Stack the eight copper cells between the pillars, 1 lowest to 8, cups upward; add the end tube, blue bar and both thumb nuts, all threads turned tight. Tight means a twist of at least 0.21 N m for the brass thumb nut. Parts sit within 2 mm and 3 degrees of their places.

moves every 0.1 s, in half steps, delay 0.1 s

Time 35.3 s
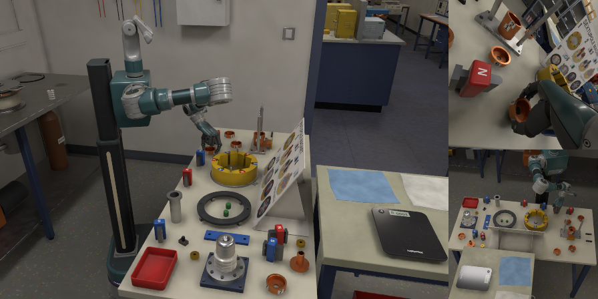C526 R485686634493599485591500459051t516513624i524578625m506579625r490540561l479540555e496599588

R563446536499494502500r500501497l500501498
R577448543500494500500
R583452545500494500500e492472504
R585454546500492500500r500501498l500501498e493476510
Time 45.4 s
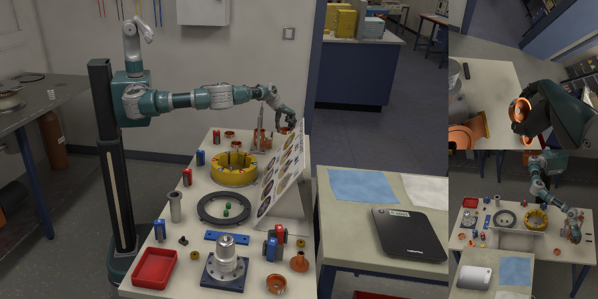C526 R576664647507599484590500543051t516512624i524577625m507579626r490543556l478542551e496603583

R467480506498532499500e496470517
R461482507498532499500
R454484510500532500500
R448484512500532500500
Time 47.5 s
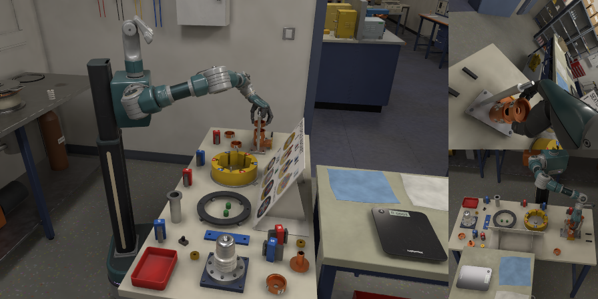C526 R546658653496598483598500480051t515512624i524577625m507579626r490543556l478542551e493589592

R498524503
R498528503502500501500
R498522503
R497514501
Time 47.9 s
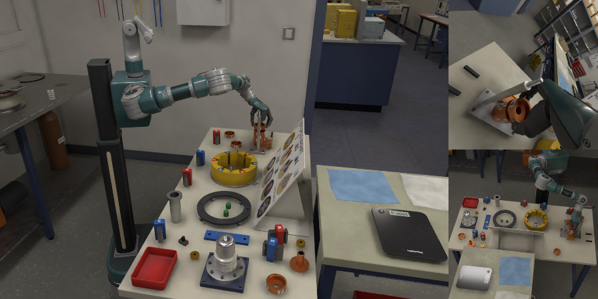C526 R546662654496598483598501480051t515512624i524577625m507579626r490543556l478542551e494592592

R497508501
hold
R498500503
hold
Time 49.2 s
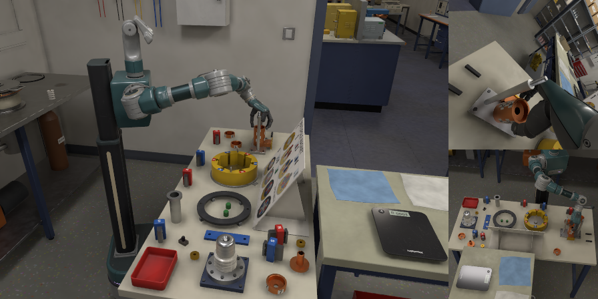C526 R546663654495599484598501480056t515510624i524580625m507582626r490543556l478542551e494593592

R531474480498494499500t500488500i500514500m500513500r500499504l500499502
R554478464498490499500t500491500r500498507l500499504e500496478
R571484454500484500500l500499503e502502470
R575500445500480500500r500500504l501498504e503514461
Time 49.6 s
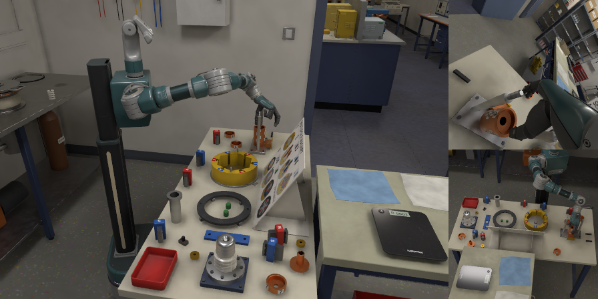C526 R555657648497599483599500485080t515499625i524594626m507594626r490541561l478541554e494591589

R570518441500478500500r500500502l501498503e506528460
R566532439500480500500t500501500r500500502l501499504e506536463
R564538439500482500500l500500502e506538470
R562544438500482500500r500500502e505542475
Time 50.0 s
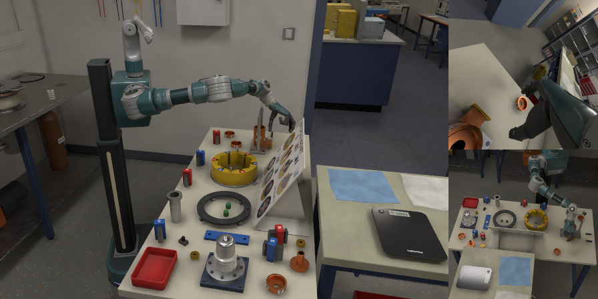C526 R571662634499598483600501500080t515499624i524595626m507595626r490541565l479539558e494595580

R561542440501482498500l500500501e505542479
R556542444501482498500
R549538451499484497500
R533534467499488497500
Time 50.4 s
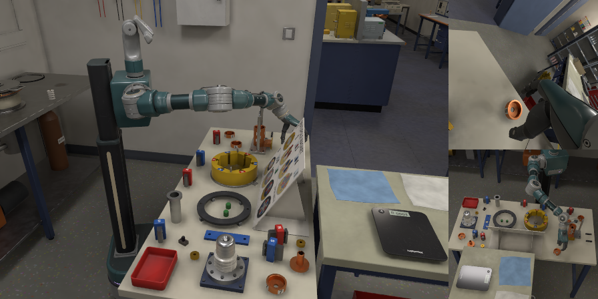C526 R584671621502598483599501514080t515500625i524595626m507595626r490541566l479539560e495603575

R517526483500492500500
R507514493
hold
R496498502
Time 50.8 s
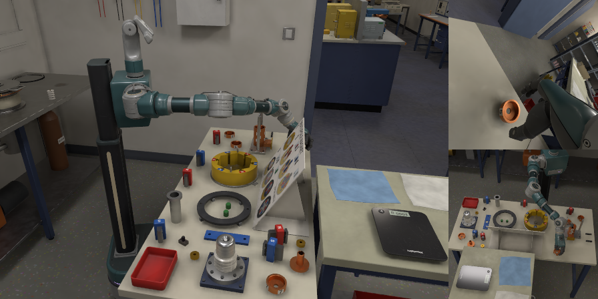C526 R588676617503598483598500518080t515500625i524595626m507595626r490541566l479539560e496609575

hold
hold
hold
R496520502t500504500i500496500m500496500
R495540504
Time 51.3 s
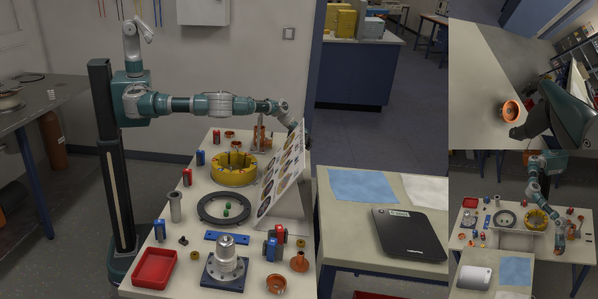C526 R588676617503598483598500518080t515500625i524595626m507595626r490541566l479539560e496609575

R497548505t500504500i500496500
R498540503t500504500i500496500m500496500
R496528502t500504500i500495500m500495500
R496512499t500504500
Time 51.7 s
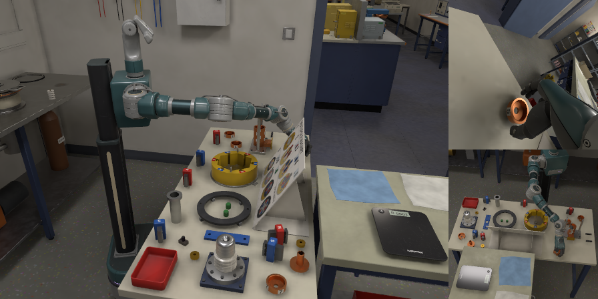C526 R588685618503598483598501518071t515504625i524590626m507590626r490541566l479539560e496614577

R497502501t500504500i500495500m500495500
Rt500504500i500495500m500495499
Rt500504500i500495500m500495499
Rt500504500i500495500m500495500
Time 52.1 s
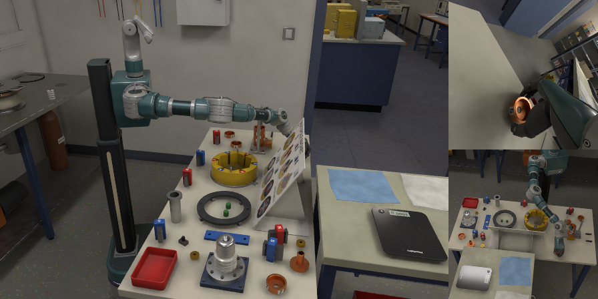C526 R588687618503598483598500518060t515509625i524584625m507584626r490541566l479539560e496616577

Rt500504500i500495500m500499500
Rt500504500i500495500m500501500
Rt500502500i499499500m500498500
Rt501510499i499496499m500494499r500500498l500501498
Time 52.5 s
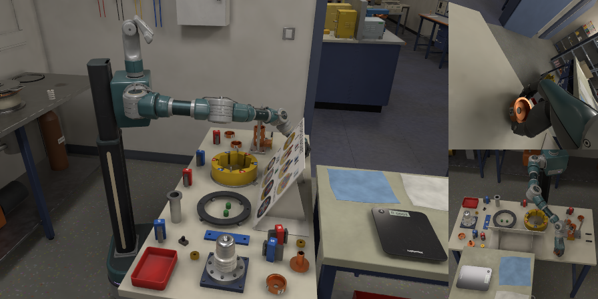C526 R588687618503598483598500518054t515511625i524579626m507582625r490541566l479539560e496616577

Rt501517498i499492499m499491498r500500497l501500497
Rt501519497i499491499m499491498l501501497
Rt501520497i499489499m500490498r500500497l501501497
Rm500489498r500500497
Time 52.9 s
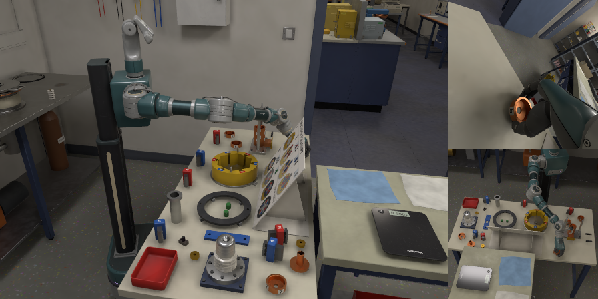C526 R588687618503598483598500518051t515513624i524579625m506580625r490541564l479539557e496616577

Rl500500498
Rr500500497l500500498
hold
Rm500490498r499500497l500501498
R497496501
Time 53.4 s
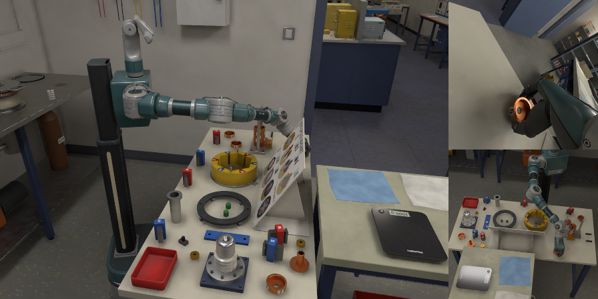C526 R588687618503598483598500518051t515513624i524578626m506580625r490541559l479540553e496616577

Rt500520497r500501498l500501498
hold
hold
R493480507499502497500r500501499l500501499
R486462513499504497500
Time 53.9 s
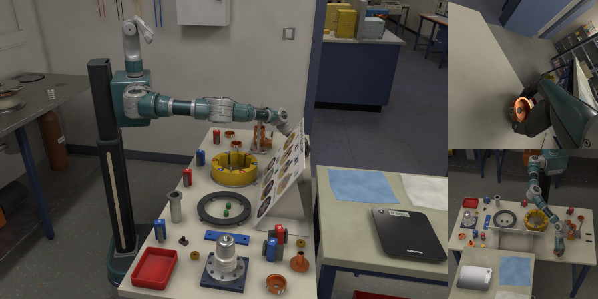C526 R588686618503598483598500518051t515513624i524578626m506580625r490542557l478541551e496616577

R473442525500508500500e501458503
R460430540500514500500e499448509
R451424554498516499500e497446515
R444428556498518499500e496452519
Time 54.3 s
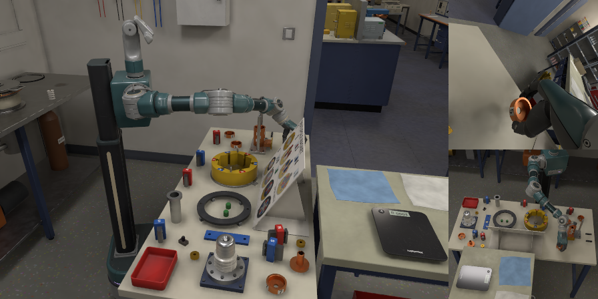C526 R582674624503599483599499511051t515513624i524578626m506580625r490542556l478542551e496607576

R443432558500518500500e496456524
R443436558499516502500e494458530
R446444553499514502500
R448454547500514500500
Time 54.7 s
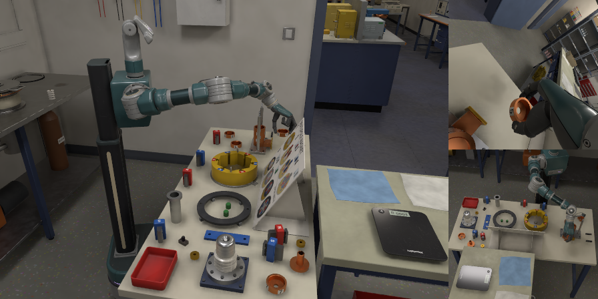C526 R571660636500598482600499498051t515513624i524578626m506580625r490542556l478542551e495596580

R439466546500516500500
R429474550500518500500
R420480552500516500500e496478538
R424484550500514500500e494480537
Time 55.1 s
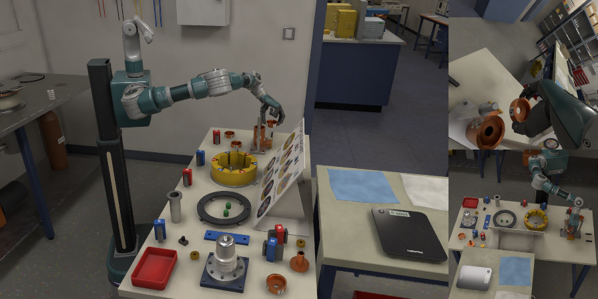C526 R557654647498599483599499486051t515513624i524578626m506580625r490542556l478542551e494590586

R441492537498512499500e496490531
R461502524e499498523
R482502512499502502500
hold
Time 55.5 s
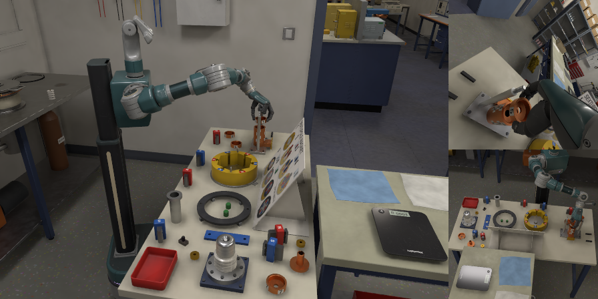C526 R547654654497598483598499480051t515513624i524578626m506580625r490542556l478542551e493587591

R497498501
hold
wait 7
R499512502
R499526502
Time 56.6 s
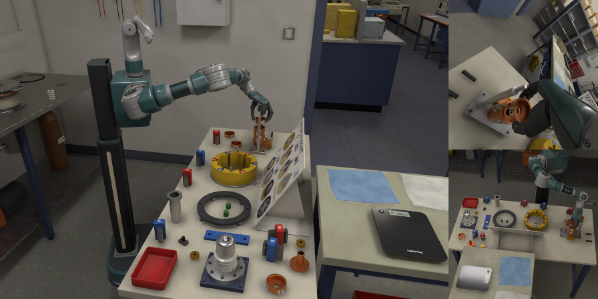C526 R546654654497598483598500480051t515513624i524578626m506580625r490542556l478542551e493587592

R496530502
R496524502
R496516502
R497508501
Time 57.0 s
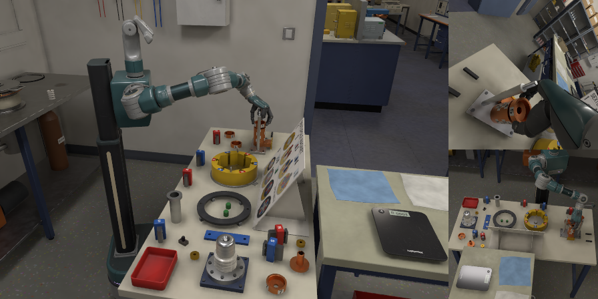C526 R546660654496598483598500480051t515513624i524578626m506580625r490542556l478542551e494590592

R497504501
hold
hold
hold
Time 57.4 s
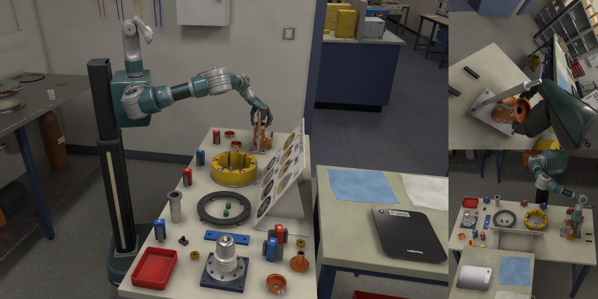C526 R546661654496598483598500480051t514513624i524578626m506580625r490542556l478542551e494591592

hold
Rt501510499i500495499m500495499
R499498502t501500500i500499500m500499500
Rt500499500i500501500m500501500
R496494502t500499500i500502500m500502500
R496482502t500499500i500503500m500503500
R494470501t500498500i500503500m500503500
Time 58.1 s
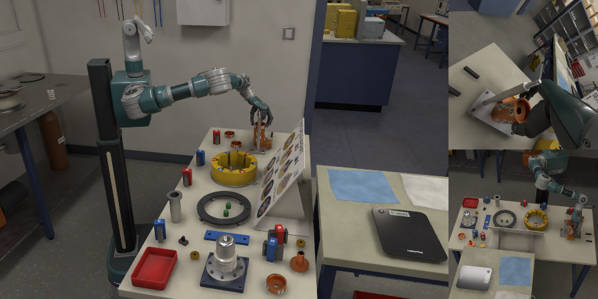C526 R546660654496598483598500480055t515511624i524580626m506582626r490542556l478542551e494591592

R479466505t500493500i500509500m500508500r500499502l500498503
R458466512t500489500i500513500m500512500r500498506l500499503e492474502
R431470518m500509500l501498506e489468505
R412476522l500499504e489470505
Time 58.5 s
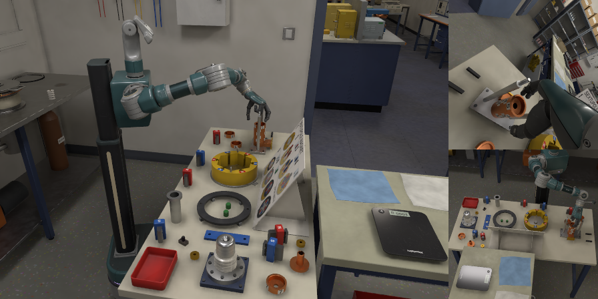C526 R540654655497598483598500480074t514503625i524591626m506592626r490541560l478541553e492587592

R409496515500500500500r500500502l500500503e493482503
R419518505r500500502l500500502e498496503
R434548493500500500500e505514496
R451572483r500500502e511528495
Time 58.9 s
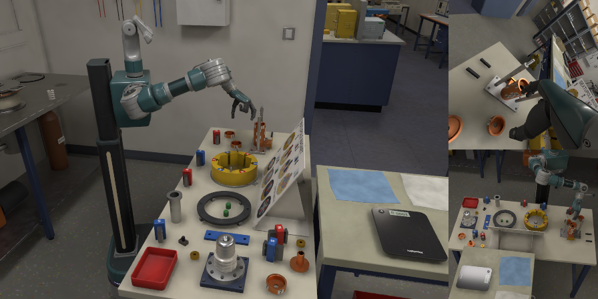C526 R523655658497599483598499480080t514499624i524594626m506594626r490540564l478540558e491582592

R469586478r500500502l500500501e514540497
R485584480e513542499
R494568488
R496546495l501499501
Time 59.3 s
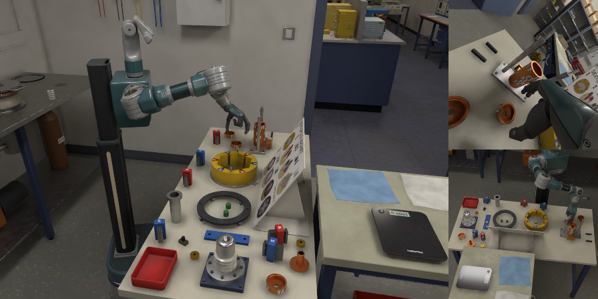C526 R517672653497598483598500479080t514499624i524594626m506594626r490540566l478540559e493589592

R497522501
R497506501
hold
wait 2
R499520502t501505500i499496500m500495500e507526497
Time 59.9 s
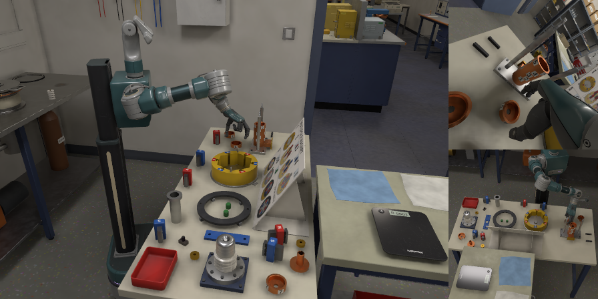C526 R517677653497598483598500480080t514499624i524594626m506594626r490540566l479539560e494593592

R497542501e511552498
R498550499t500505500i500496500e509550501
R497542501t500505500i500496500m500495500
R496528502t500505500i500496500m500495500
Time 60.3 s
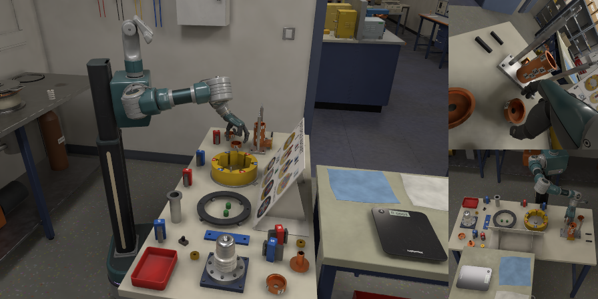C526 R517684653496598483598500479071t515504624i523590626m506590626r490540566l479539560e496600592

R497514501t500505500i500496500m500495500
Rt500504500i500496500m500495500
R499500502t500504500i500496500m500495500
Rt500504500i500496500m500495500
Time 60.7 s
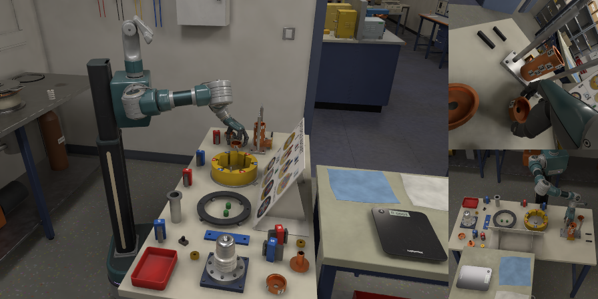C526 R517688653497598483598500479060t515509624i524585626m506584626r490540566l479539560e496603592

Rt500504500i500496500m500495500
Rt500499500i500495500m500499500
Ri500495500
Ri500495500
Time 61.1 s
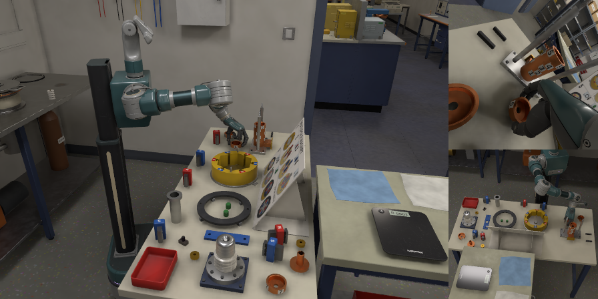C526 R517688653497598483598500479054t515511624i524581626m506581626r490540566l479539560e496603592

Rt501508500i500498500m500496499
Rt501516498i500496499m500492498r500500497l500500498
Rt501522497i499493499m500490498
Rl501500497
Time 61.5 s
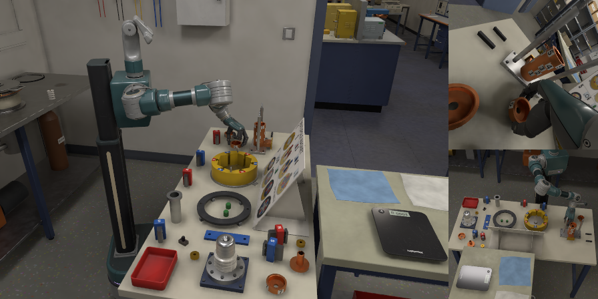C526 R517688653497598483598500479052t515512624i524579625m506579625r490540564l479539559e496603592

Ri499490499m500489498r500500497l501501497
R499496502t501520497
R499482502r500500497l500500498
R501462503r500500497l500500498
R501436506
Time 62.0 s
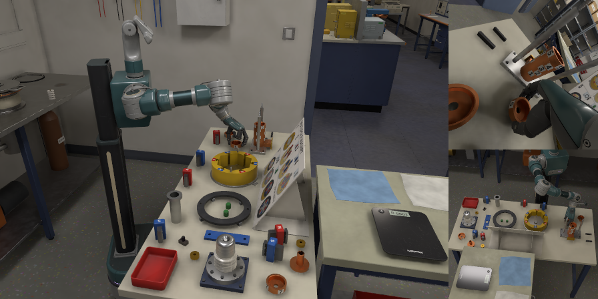C526 R517687653497598483598500480051t515513624i524579625m506579626r491540561l479540555e496602592

R505416511500498500500r499501497l500501498
R509404516e490448493
R513402516500498500500e488446496
R526406515r500501499l500501499e488454496
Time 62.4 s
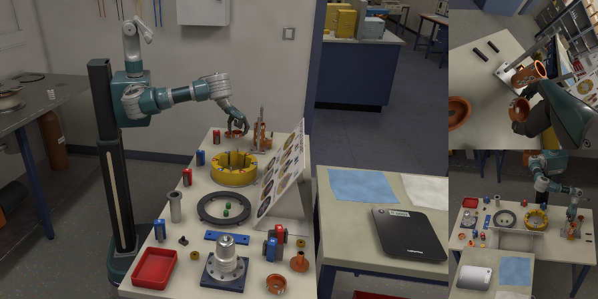C526 R519671655497598483598500480051t515513624i524579626m506579626r490541558l479540553e494594590

R540414513e488464499
R561430503500502500500e493478500
R576448496500502500500r500501499l500501499e497490501
R584470487500502500500e501502498
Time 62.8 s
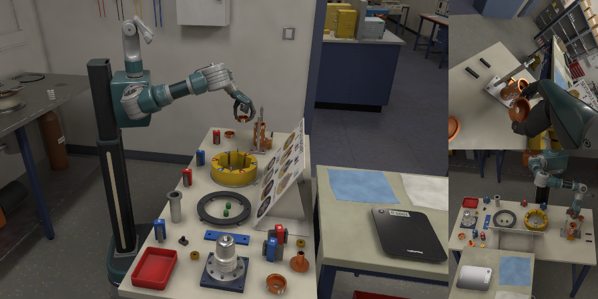C526 R527653657497599483598500481051t515513624i524578626m506579626r490541557l478541552e492586590

R581484485500502500500e503510502
R561496486
R537504492
R516504499
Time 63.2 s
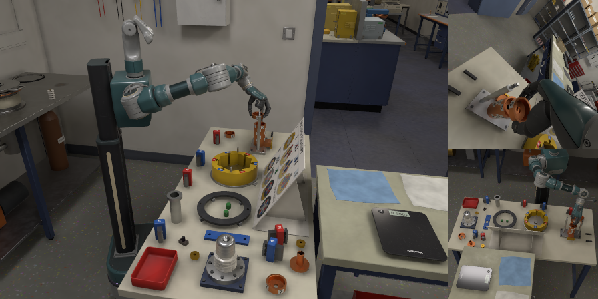C526 R544648653496598483598501479051t515513624i524579626m506579626r490542556l478542551e492587590

hold
hold
hold
R497498501
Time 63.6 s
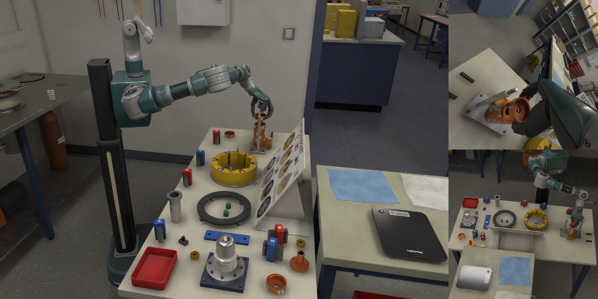C526 R546649653496599483598500479051t515513624i524579626m506579626r490542556l478542551e493588590

hold
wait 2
R497510501
R497524501
R497530501
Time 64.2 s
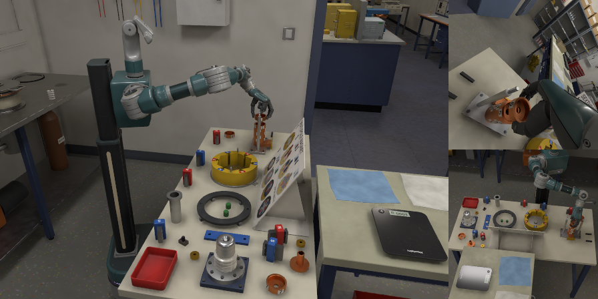C526 R546651653496599483598500479051t515513624i524579626m506579626r490542556l478542551e493588590

R498526503
R498516503
R497510501
hold
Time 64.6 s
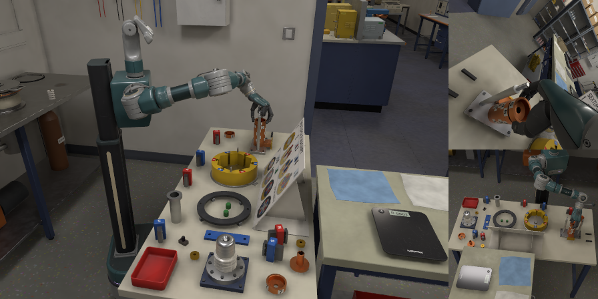C526 R547656653496599483598500479051t515513624i524578626m506579626r490542556l478542551e494591590

hold
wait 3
Rt500510499i499495499m500494499
Rt500501500i500500501m500499500
Rt500499500i500501500m500501500
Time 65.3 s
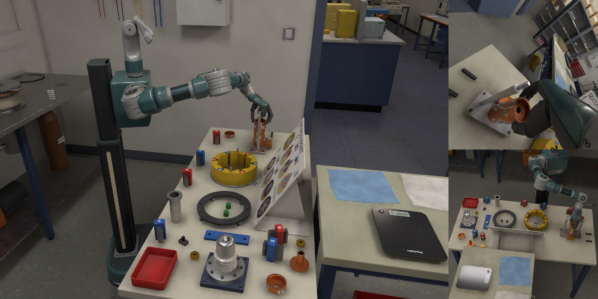C526 R546657653496599483598500479052t515512624i524579625m506579626r490542556l478542551e494592590

R497494501t500499500i500502500m500502500
R497480501t500499500i500502500m500503500
R498464499500502500500t500498500i500503500m500503500
R498452482500504500500t500492500i500509500m500509500r500500503l501498502e492472487
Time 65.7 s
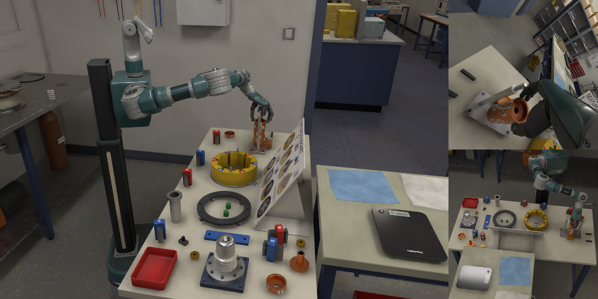C526 R547654653497599483598500479057t516510624i524581626m507582626r490542556l478542551e494591590

R498444460500506500500t500488500i500513500m500512500r500499504l500499503
R498446436500508500500t499491500r500498508l501498505
R500456420500510500500l500499503
R500474420498510499500
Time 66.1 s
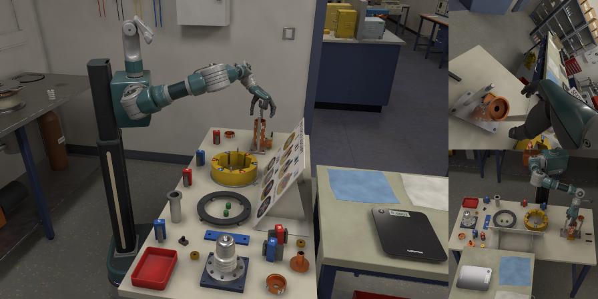C526 R546643642496599484597500474079t515499624i524594626m507593626r490540562l479540555e492585582

R498490426498510499500t500501500r500500502l500500502e488490443
R498500421499510502500r500500502e486494439
R498504411500508500500e484502428
R498510404500508500500l500500502e482510424
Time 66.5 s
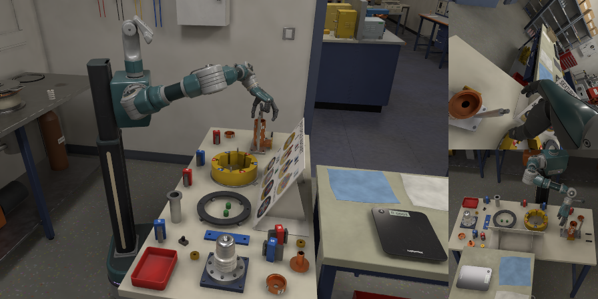C526 R546641625495599484595500467080t515499624i524594626m507594626r490540566l478540557e489582569

R499512410500508500500e481510433
R499514434
R499514463497504501500l501499501
R497510486
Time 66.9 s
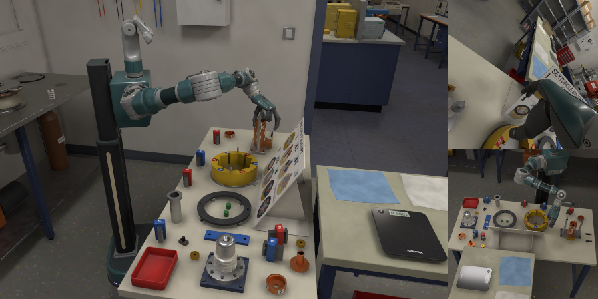C526 R546644607494599485593500463079t515499624i524594626m507594626r490540566l478540559e484584554

hold
R497498501
hold
hold
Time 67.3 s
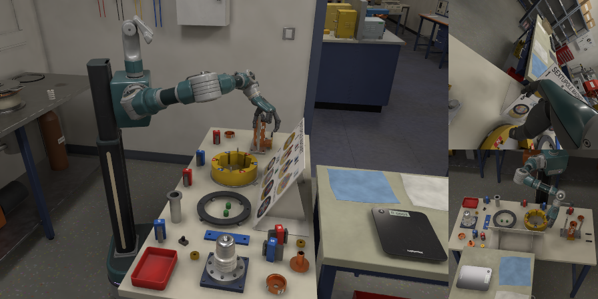C526 R546645606494598484593500462079t515499624i524594626m507594626r490540566l479539560e484585553

hold
B499497500
B496488500
B491476499
B487465498
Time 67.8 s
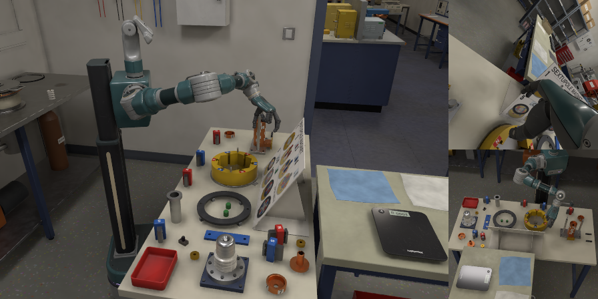C526 R546645605494598483593500462079t515499624i524594626m507594626r490540566l479539560e484585551

B484458497
B484454498
B484455498
B486460499
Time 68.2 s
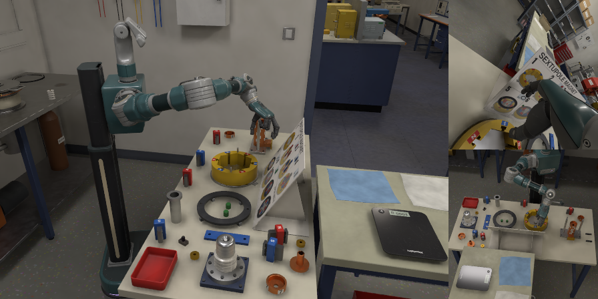C526 R542645586494598484592500462079t515499624i524594626m507594626r490540566l479539560e479585533

B489469499
B493481499
B497493499
hold
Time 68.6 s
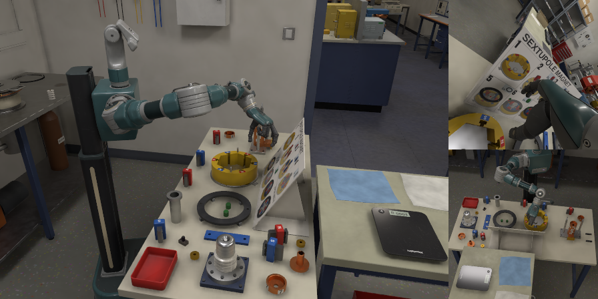C526 R539645570493598484592500461079t515499624i524594626m507594626r490540566l479539560e476585518

hold
hold
hold
hold
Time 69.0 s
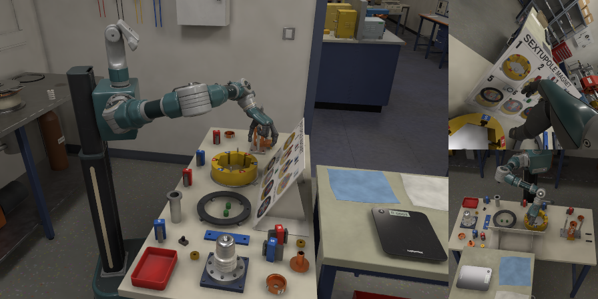C526 R539645572493598483592500462079t515499624i524594626m507594626r490540566l479539560e476585518

hold
hold
hold
R495492487
